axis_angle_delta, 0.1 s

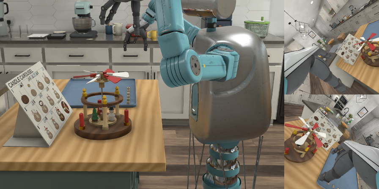R 399 -224 338, 0 1 -100, 100 1 0, 55, tips 15 -1 124, 15 94 125, 6 44 75. L 420 316 502, 23 -11 -97, -87 42 -25, 96, tips 15 12 123, 21 -102 125, 4 -106 126. Base. Camera 327 1444 626, 2 -96 -30, -100 -2 0

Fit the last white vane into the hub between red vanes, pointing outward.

done
